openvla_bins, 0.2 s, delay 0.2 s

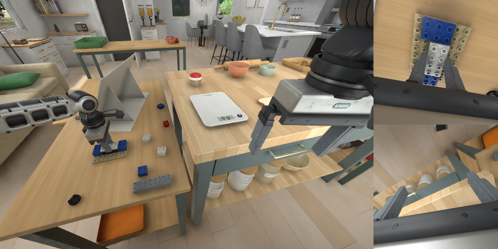R 187 43 249, 0 76 65, -100 -2 2, 110. L -321 88 554, 0 76 65, 26 63 -73, 31. Base. Camera 463, 0 -76 -65

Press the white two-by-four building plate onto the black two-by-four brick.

128 128 128 128 128 128 255 128 127 127 127 128 128 110 128 128 128
